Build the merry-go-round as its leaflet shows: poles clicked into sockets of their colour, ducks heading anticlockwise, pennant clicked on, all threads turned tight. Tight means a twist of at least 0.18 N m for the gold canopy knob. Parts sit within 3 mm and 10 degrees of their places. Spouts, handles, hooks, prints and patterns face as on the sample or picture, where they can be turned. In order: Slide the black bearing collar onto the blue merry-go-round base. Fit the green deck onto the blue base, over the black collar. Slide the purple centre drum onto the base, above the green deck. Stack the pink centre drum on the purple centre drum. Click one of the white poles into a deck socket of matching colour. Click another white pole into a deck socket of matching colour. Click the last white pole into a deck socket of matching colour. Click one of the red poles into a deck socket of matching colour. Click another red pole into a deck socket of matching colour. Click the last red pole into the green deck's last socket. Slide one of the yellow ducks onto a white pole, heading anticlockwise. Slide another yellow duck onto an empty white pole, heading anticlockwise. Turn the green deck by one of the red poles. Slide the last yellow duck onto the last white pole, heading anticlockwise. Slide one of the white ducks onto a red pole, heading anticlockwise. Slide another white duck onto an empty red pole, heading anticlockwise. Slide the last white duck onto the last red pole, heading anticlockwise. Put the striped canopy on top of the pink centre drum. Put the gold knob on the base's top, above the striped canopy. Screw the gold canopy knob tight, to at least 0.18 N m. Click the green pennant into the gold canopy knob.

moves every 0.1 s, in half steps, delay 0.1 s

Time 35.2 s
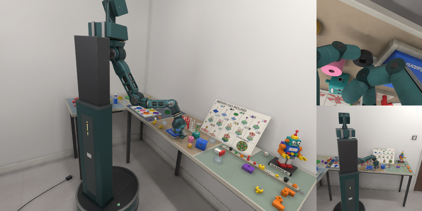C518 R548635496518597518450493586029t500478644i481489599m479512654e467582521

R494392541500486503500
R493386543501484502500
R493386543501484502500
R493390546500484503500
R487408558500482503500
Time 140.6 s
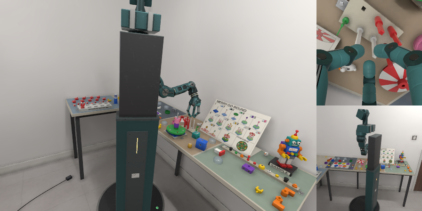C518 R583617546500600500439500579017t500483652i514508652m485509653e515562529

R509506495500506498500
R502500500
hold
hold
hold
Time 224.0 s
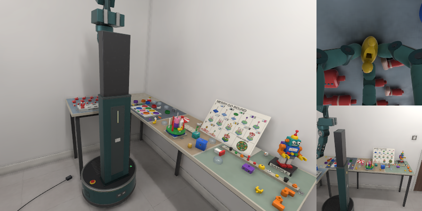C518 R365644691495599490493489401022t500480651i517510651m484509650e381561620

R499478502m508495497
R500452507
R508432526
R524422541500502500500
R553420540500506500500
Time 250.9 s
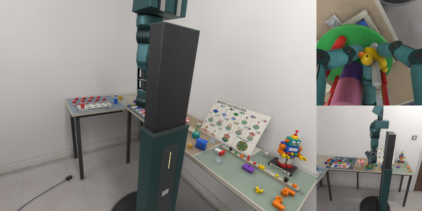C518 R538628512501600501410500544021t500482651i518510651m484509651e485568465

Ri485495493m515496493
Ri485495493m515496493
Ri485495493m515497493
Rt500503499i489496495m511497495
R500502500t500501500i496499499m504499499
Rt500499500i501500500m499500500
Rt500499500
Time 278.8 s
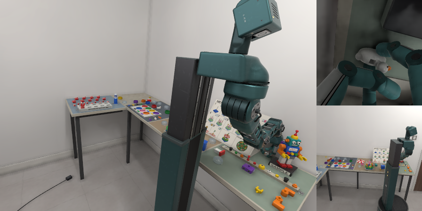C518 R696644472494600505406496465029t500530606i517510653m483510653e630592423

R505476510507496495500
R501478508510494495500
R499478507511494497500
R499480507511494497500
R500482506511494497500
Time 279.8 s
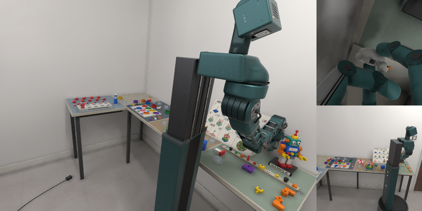C518 R696633477500598522410510457029t500530606i517510653m483510653e628596419

R500490503506498500500
hold
R500500500
hold
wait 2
R499482501504502504500
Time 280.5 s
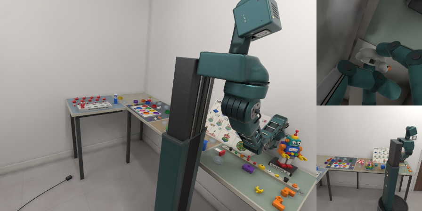C518 R696631478500596527411512456029t500530606i517510653m483510653e628597419

R497464503509506508500
R499456501509512511500
R500458497505516515500
R502460494501520517500
R504462493500524516500
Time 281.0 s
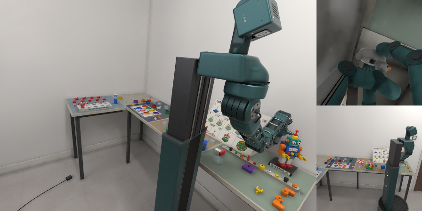C518 R696623478495595532407507464029t500530606i517510653m483510653e631594419

R505462491498526511500
R508462491496526507500
R511460491495526503500
R512462489493526502500
R512462489493526499500
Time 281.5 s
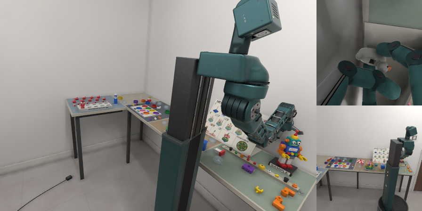C518 R698612475494595532401498487029t500530606i517510653m483510653e635587422

R513462488493526496500
R515460486490526494500
R512460484490526494500
R509462481490524494500
R509462478487522494500
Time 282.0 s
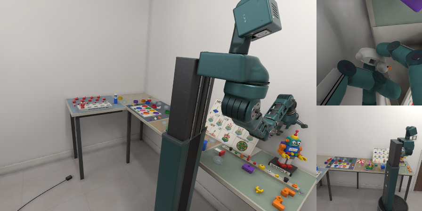C518 R702601471505597524401502515029t500530606i517510653m483510653e636580427

R506460476486520495500
R503460473486520498500
R498462469486520501500
R497462468486518504500
R494462468486516506500
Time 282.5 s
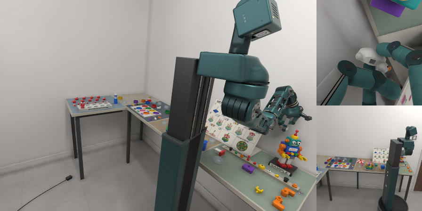C518 R703591464511599511405507531029t500530606i517510653m483510653e638574430

R490462467486514509500
R488462465489512512500
R485462465492506512500
R480460471493486507500
R473460482497466503500
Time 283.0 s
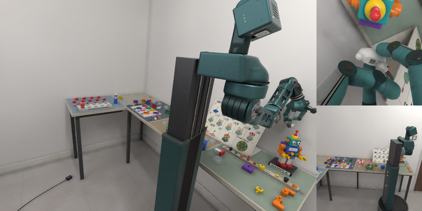C518 R700581455503600500409503541029t500530606i517510653m483510653e641566431

R474468490500464500500
R481480494500472500500
R490490496500484500500
hold
R500500500
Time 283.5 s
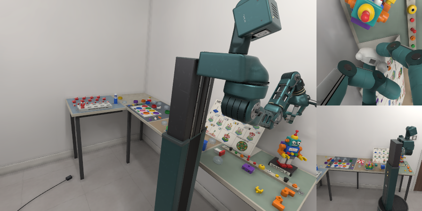C518 R694573452503600500401503517029t500530606i517510653m483510653e641567430

hold
hold
B497500500
B492500500
B486500500
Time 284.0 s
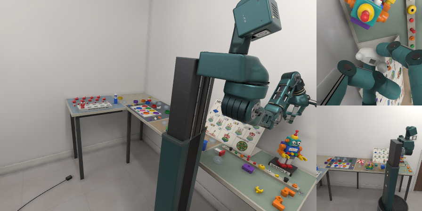C518 R694574452502600500401502517029t500530606i517510653m483510653e641567430

B481500500
B475500500
B470500500
B465500500
B460500500
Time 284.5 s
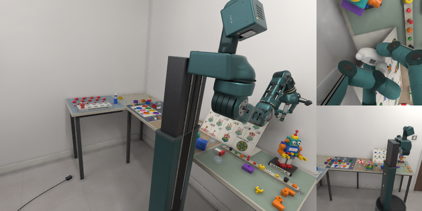C518 R686574460502600500401502517029t500530606i517510653m483510653e633567438

B455500500
B451500500
B447500500
B443500500
B439500501
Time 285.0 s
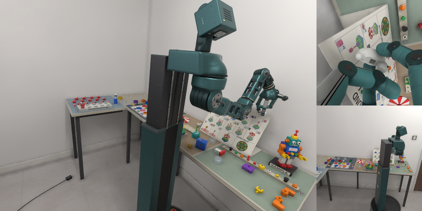C518 R667574477503600500401502517029t500530606i517510653m483510653e614567455

B436500501
B434500500
B432500500
B430500500
B428500501
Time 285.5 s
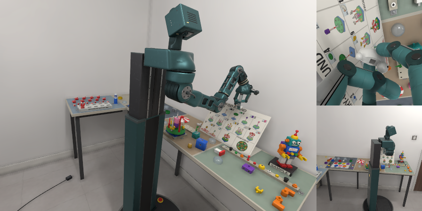C518 R641574500503600500401503517029t500530606i517510653m483510653e588567479

B427500500
B426500500
B426500500
B427500501
B427500501
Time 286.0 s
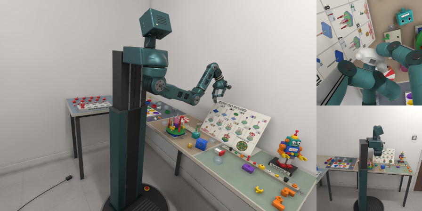C518 R611573527503600500401503517029t500530606i517510653m483510653e558567506

B428500501
B429500500
B432500500
B434500500
B437500500
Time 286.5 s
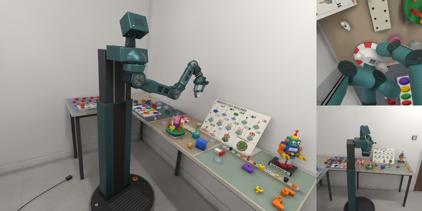C518 R582573554503600500401503517029t500530606i517510653m483510653e529567532

B440500500
B444500500
B447500501
B451500501
B456500500
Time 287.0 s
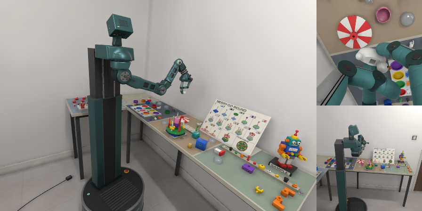C518 R558573575503600500401503517029t500530606i517510653m483510653e505567553

B461500500
B466500500
B471500500
B476500500
B481500500
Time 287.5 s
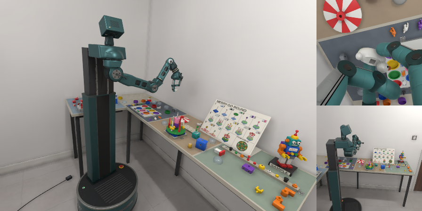C518 R542573589503600500401503517029t500530606i517510653m483510653e489567567

B487500500
B493500500
B498500501
B500500505
B500500512
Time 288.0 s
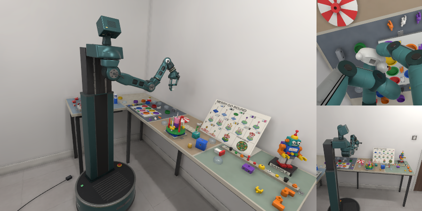C518 R537573594503600500401503516029t500530606i517510653m483510653e485567571

B500500519
B500500526
B500500532
R499500501 B500500538
B500500544
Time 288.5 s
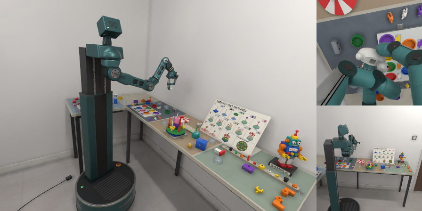C518 R533573604503600500400503509029t500530606i517510653m483510653e482567577

R499500501500498500500 B500500550
B500500555
B500500560
B500500565
B500500569
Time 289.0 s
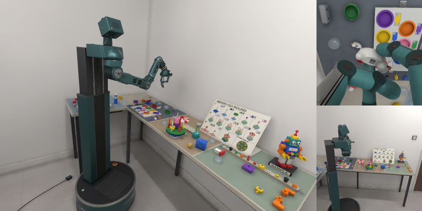C518 R515574630502600501401503486029t500530606i517510653m483510653e469567595

B500500572
B500500575
R498498501 B500500578
B500500581
B500500583
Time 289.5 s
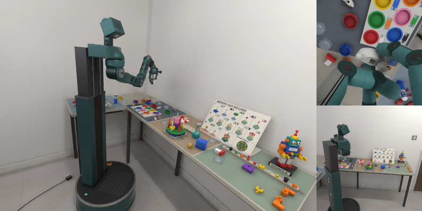C518 R488574655502600501408502462029t500530606i517510653m483510653e454567608

R500500500 B500500584
B500500585
B500500585
B500500584
B500500583
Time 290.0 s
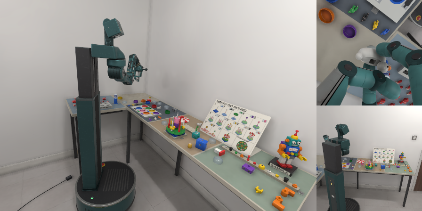C518 R446574675502600502425503434029t500530606i517510653m483510653e429567620

B500500581
B500500579
B500500577
B500500574
B500500569
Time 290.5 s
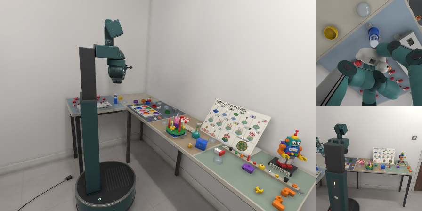C518 R398573681501600502450503413029t500530606i517510653m483510653e398567624

B500500565
B500500561
B500500556
B500500550
R503500499 B500500545
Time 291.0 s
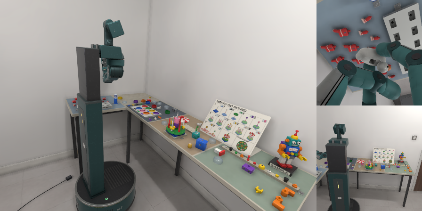C518 R368573676501600502470503405029t500530606i517510653m483510653e382567621

B500500539
B500500532
B500500526
B500500520
R501500501 B500500513
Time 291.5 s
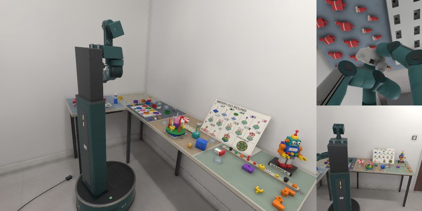C518 R349574670500600503484503401029t500530606i517510653m483510653e370567617

B500500506
R503498500
R503498500
hold
hold
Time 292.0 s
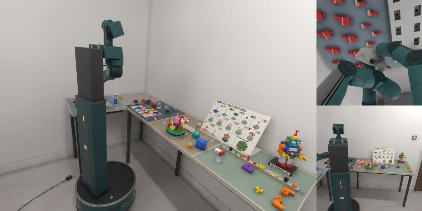C518 R346573669500600503486503401029t500530606i517510653m483510653e368567616

R520508511
R546516524500502500500
R575524537500504500500
R596530543500504500500
R610532540500506500500
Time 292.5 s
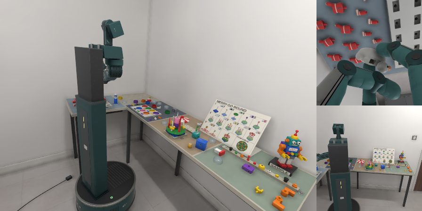C518 R355577673500600503485503401029t500530606i517510653m483510653e375570619

R616530534500510500500
R620528527500512500500
R624526520500512500500
R625524512500514500500
R623522508499516501500
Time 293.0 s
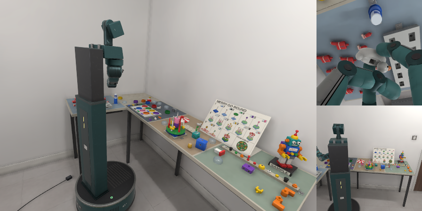C518 R387585682500600502476502403029t500530606i517510653m483510653e395579624

R623522500499518501500
R623520494500518500500
R623518488500518500500
R623516486500518500500
R621516479500520500500
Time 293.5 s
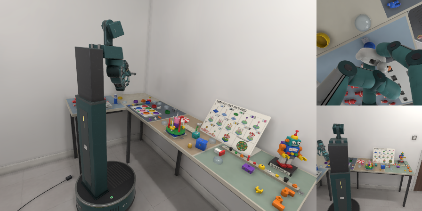C518 R420590682499600502460502408029t500530606i517510653m483510653e415585624

R619514474500522500500
R616514469497522500500
R615512465499522501500
R615512459500524500500
R613512452500524500500
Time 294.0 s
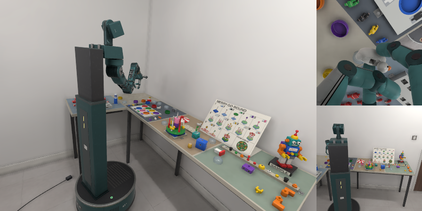C518 R453594674498600501443500418029t500530606i517510653m483510653e434589620

R608510448500526500500
R606508445500526500500
R603508440500526500500
R600506434499526501500
R596506429499528501500
